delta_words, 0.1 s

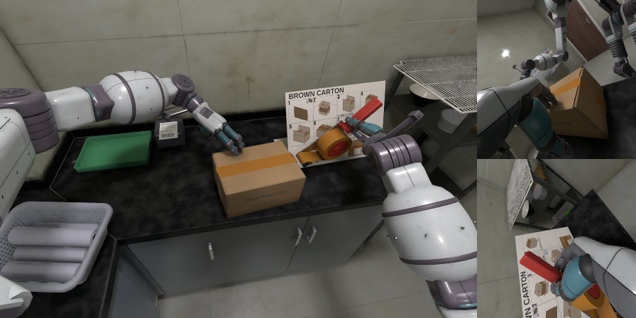R 375 458 611, -33 8 94, 70 69 19, 16, tips 19 41 153, 29 76 153, 6 78 154. L -46 567 613, 40 91 -8, -68 36 64, 90, tips 21 -2 153, 29 -113 154, 5 -113 154. Base. Head 20 46. Camera 701, 0 72 70, 100 0 0

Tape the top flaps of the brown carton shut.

R right 18 down 36 away 5 tipnear 3 tipleft 10 close 15t509533487i500479491m500489496 L left 1 down 9 away 1 tipaway 1 tipleft 1 close 15t500500499i501512500m500500500 B500500500
